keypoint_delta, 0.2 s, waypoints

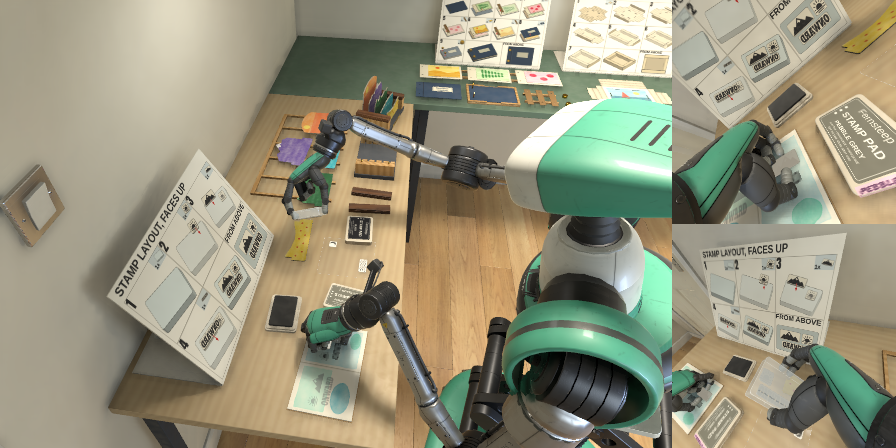R -63 737 804, 17 72 -67, -97 24 1, 56, tips 14 12 124, 24 82 125, 6 83 125, -10 43 56, -22 42 51. L -23 879 545, 0 100 1, 98 0 -19, 9, tips 18 -29 107, 18 -64 107, 6 -43 74, -10 -40 66, -22 -39 59. Base. Camera 878, 0 70 72, 100 0 0

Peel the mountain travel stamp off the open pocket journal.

R500500500487503500513496499t504538490i499481498m500482496r500500500l500500500 L501501500496499500505500498t500499499i500503499m500500499r500500499l501500499 B500500500
